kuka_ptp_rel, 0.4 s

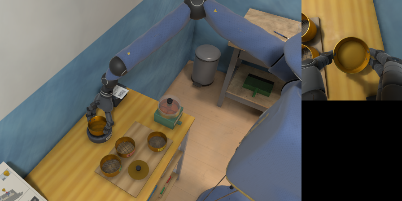R joints 107 -2 -123 83 -32 19 -172, 796 320 901, 2 42 -91, 100 -5 0, 92, tips 0 -59 176, 15 56 178, -15 55 178. Torso joints 663. Camera 86 732 1999, 42 -49 -76, -75 -66 0

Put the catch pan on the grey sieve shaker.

PTP_REL {A1 -0.11, A2 -0.08, A3 -0.04, A4 -0.07, A5 0.04, A6 -0.07, A7 0.00}
GRIP(98.7)
SET_thumb({thumb_x 0.0, thumb_y -37.0, thumb_z 4.7})
SET_index({index_x 0.0, index_y 30.9, index_z 3.0})
SET_middle({middle_x 0.0, middle_y 30.9, middle_z 3.0})
